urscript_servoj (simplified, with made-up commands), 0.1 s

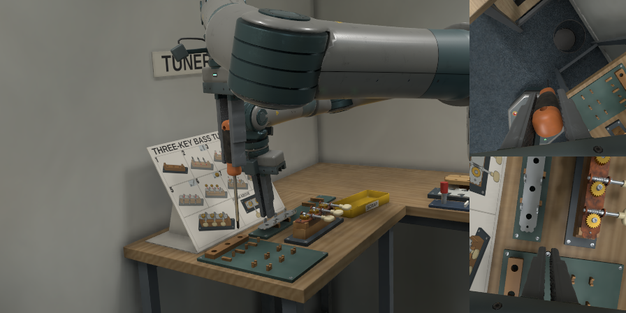R joints 79 9 -90 83 -101 98 -7, 604 -1 83, -4 -18 -98, -99 15 1, 8. L joints 97 63 -79 118 101 -104 111, 502 351 299, -1 0 -100, 80 -59 0, 33. Torso joints 788. Base. Camera 66 1153 475, 47 -86 -19, -88 -46 -6
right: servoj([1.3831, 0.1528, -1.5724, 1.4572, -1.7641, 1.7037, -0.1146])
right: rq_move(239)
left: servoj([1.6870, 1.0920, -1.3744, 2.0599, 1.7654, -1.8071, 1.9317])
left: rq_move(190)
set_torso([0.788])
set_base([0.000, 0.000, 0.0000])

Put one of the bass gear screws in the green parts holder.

right: servoj([1.3660, 0.0514, -1.6019, 1.2983, -1.7970, 1.6813, -0.1638])
right: rq_move(255)
left: servoj([1.6879, 1.0901, -1.3738, 2.0592, 1.7668, -1.8076, 1.9336])
left: rq_move(209)
